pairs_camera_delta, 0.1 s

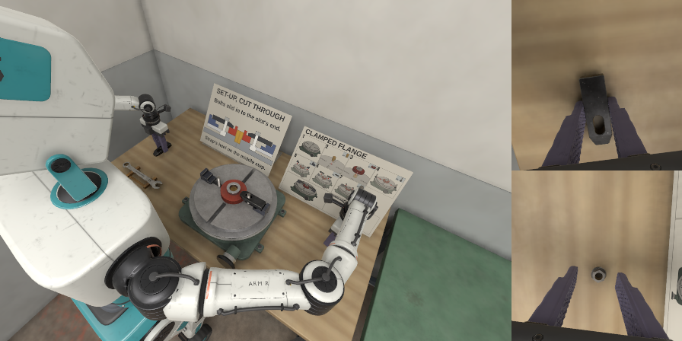R 284 249 865, -8 63 78, 68 -54 50, 54. L -468 -114 1164, -6 64 77, 84 44 -31, 32. Base. Camera 862, 6 -64 -77

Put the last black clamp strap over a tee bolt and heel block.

R: position x=+11 y=+6 z=+4 rotation rx=-0.4 ry=+1.1 rz=-0.5 | L: position x=+0 y=+0 z=+0 grip=-10 | base forward=+0 left=+0 turn_left=+0.0
